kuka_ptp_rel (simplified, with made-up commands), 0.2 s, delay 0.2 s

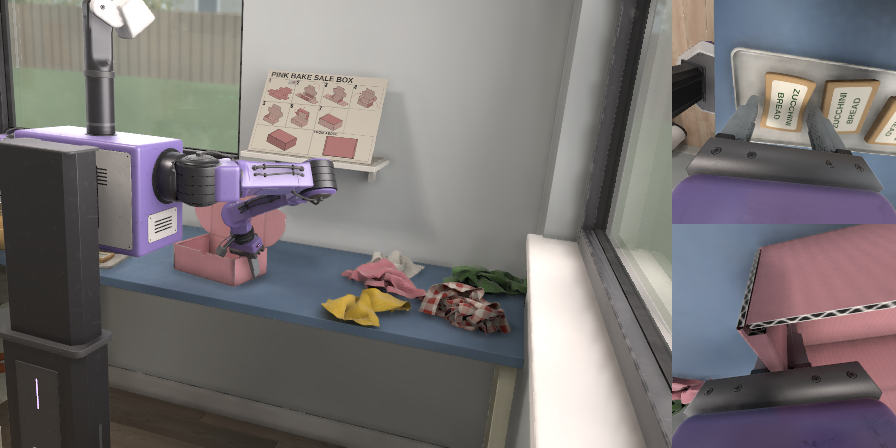R joints 93 46 60 117 -105 -76 115, 478 -177 24, 36 -8 -93, 17 99 -2, 13. L joints 87 81 70 125 -80 -85 -10, 378 319 37, 0 0 -100, 99 15 0, 69. Torso joints 759. Base. Camera -1034 -937 629, 92 31 -25, 33 -94 7

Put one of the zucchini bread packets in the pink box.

R: PTP_REL {A1 -0.03, A2 -0.03, A3 0.00, A4 -0.06, A5 -0.01, A6 0.03, A7 -0.02}
R: GRIP(8.3)
L: PTP_REL {A1 -1.16, A2 -0.25, A3 0.95, A4 -0.29, A5 -0.25, A6 0.11, A7 0.00}
